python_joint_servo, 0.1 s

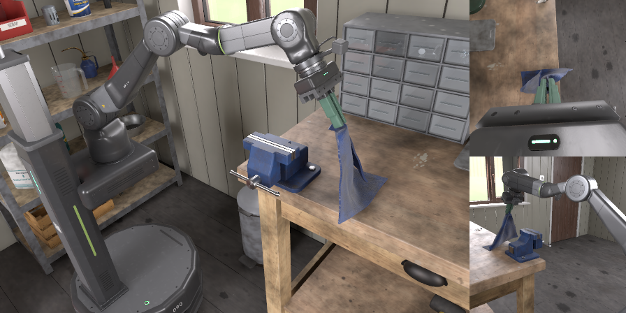R joints 72 60 18 -9 72 -163, 225 -811 1095, 2 -52 -85, -100 -4 0, 4. Torso joints 408. Camera -449 -1166 1506, 58 60 -55, 67 -74 -10
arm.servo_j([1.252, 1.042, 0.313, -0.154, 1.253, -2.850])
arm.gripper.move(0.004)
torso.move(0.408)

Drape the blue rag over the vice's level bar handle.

arm.servo_j([1.287, 0.995, 0.325, -0.180, 1.251, -2.837])
arm.gripper.move(0.000)
